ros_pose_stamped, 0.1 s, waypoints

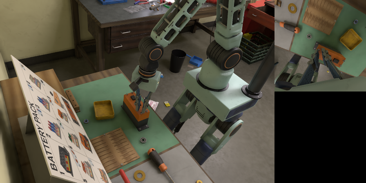R 381 -43 123, 0 0 -100, 64 -77 0, 14. Base. Camera 790 469 795, -44 -60 -67, -85 51 11
pose: {position: {x: 0.3808, y: -0.0426, z: 0.1233}, orientation: {x: 0.941, y: 0.338, z: 0.000, w: 0.000}}
gripper: {position: 0.0138}
base: {forward: 0.0000, left: 0.0000, turn_left: 0.000}

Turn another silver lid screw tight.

pose: {position: {x: 0.3803, y: -0.0581, z: 0.1231}, orientation: {x: 0.753, y: 0.658, z: -0.001, w: -0.002}}
gripper: {position: 0.0129}
base: {forward: -0.0001, left: 0.0001, turn_left: 0.000}
